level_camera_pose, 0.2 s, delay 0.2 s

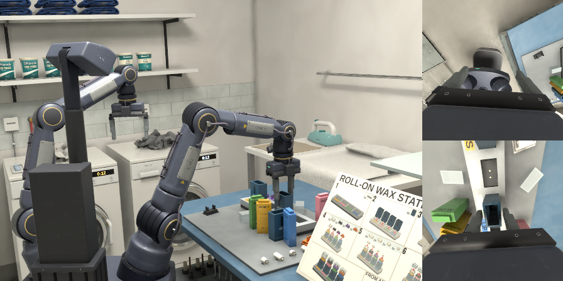R 226 512 1544, 0 100 0, 90 0 44, 46. L -310 310 1690, 0 100 0, 100 0 -6, 110. Base. Camera 622, -1 20 98, 100 4 0
R557628636500600500590500544046 L422578673500600500600500494110 B500500500

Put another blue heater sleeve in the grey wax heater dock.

R556617633500600501590500544072
